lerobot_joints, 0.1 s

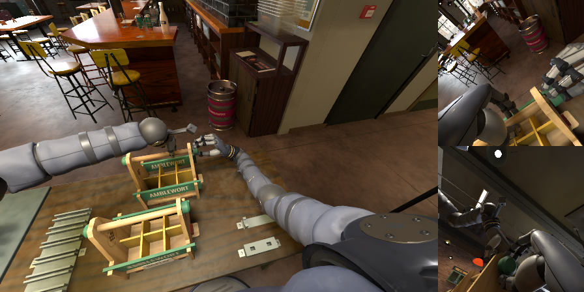R joints 36 6 5 35 128 -100 -103, 578 -111 242, 13 99 0, 4 -1 100, 30, tips 15 22 125, 24 67 126, 6 66 126, -10 40 66, -22 40 59. L joints 88 17 -98 91 51 -69 77, 593 -17 247, 0 0 -100, -99 14 0, 13, tips 15 -31 124, 24 -58 125, 7 -59 125, -10 -43 56, -22 -42 51. Torso joints 829. Base. Camera 126 -30 722, 65 -26 -72, -37 -93 0
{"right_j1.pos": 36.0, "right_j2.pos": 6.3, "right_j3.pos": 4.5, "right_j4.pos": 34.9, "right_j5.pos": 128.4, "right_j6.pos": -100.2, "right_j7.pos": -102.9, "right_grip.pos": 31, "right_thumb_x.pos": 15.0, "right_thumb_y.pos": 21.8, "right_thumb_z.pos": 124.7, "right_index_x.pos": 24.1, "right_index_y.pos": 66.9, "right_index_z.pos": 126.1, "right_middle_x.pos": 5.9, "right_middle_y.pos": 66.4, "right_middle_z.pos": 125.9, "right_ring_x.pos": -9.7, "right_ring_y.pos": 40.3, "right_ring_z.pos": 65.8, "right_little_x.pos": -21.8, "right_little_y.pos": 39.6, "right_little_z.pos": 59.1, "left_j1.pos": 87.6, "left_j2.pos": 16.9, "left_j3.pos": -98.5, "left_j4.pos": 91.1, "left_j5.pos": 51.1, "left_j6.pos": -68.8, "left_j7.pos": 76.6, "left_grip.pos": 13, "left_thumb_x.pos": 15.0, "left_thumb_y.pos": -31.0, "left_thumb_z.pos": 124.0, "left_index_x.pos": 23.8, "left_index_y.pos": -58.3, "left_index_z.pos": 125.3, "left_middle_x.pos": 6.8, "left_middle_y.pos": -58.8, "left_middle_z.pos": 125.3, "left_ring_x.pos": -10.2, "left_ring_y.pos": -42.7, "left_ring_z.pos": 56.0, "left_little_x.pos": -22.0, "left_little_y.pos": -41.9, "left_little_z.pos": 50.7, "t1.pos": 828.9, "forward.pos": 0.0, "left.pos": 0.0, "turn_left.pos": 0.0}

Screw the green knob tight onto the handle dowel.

{"right_j1.pos": 36.1, "right_j2.pos": 6.3, "right_j3.pos": 4.5, "right_j4.pos": 34.5, "right_j5.pos": 128.3, "right_j6.pos": -100.3, "right_j7.pos": -103.1, "right_grip.pos": 14, "right_thumb_x.pos": 15.6, "right_thumb_y.pos": 33.4, "right_thumb_z.pos": 122.7, "right_index_x.pos": 23.1, "right_index_y.pos": 64.1, "right_index_z.pos": 124.5, "right_middle_x.pos": 5.9, "right_middle_y.pos": 64.6, "right_middle_z.pos": 124.4, "right_ring_x.pos": -9.7, "right_ring_y.pos": 40.3, "right_ring_z.pos": 63.8, "right_little_x.pos": -20.8, "right_little_y.pos": 39.6, "right_little_z.pos": 58.1, "left_j1.pos": 87.6, "left_j2.pos": 16.9, "left_j3.pos": -98.5, "left_j4.pos": 91.1, "left_j5.pos": 51.1, "left_j6.pos": -68.8, "left_j7.pos": 76.5, "left_grip.pos": 0, "left_thumb_x.pos": 16.3, "left_thumb_y.pos": -49.4, "left_thumb_z.pos": 117.6, "left_index_x.pos": 21.6, "left_index_y.pos": -46.3, "left_index_z.pos": 120.8, "left_middle_x.pos": 5.7, "left_middle_y.pos": -51.1, "left_middle_z.pos": 121.3, "left_ring_x.pos": -10.4, "left_ring_y.pos": -43.0, "left_ring_z.pos": 55.9, "left_little_x.pos": -21.5, "left_little_y.pos": -41.5, "left_little_z.pos": 51.0, "t1.pos": 828.8, "forward.pos": 0.0, "left.pos": 0.0, "turn_left.pos": 0.0}
